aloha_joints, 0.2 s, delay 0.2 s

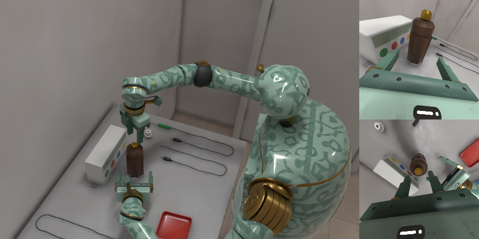R joints 99 4 -78 66 -137 127 138, 533 3 219, 1 0 -100, -85 52 0, 46. L joints 32 36 -36 101 -94 49 -69, 506 73 93, 33 -91 -26, -94 -34 0, 98. Torso joints 347. Base. Camera 155 862 1199, 18 -70 -69, -95 -31 6
[0.552, 0.636, -0.628, 1.759, -1.641, 0.856, -1.209, 0.89, 1.735, 0.066, -1.370, 1.144, -2.397, 2.212, 2.411, 0.42, 0.347, 0.000, 0.000, 0.000]

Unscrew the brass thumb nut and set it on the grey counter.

[0.647, 0.480, -0.730, 1.633, -1.754, 0.798, -1.133, 0.75, 1.680, 0.062, -1.382, 1.143, -2.416, 2.167, 2.433, 0.42, 0.347, 0.000, 0.000, 0.000]
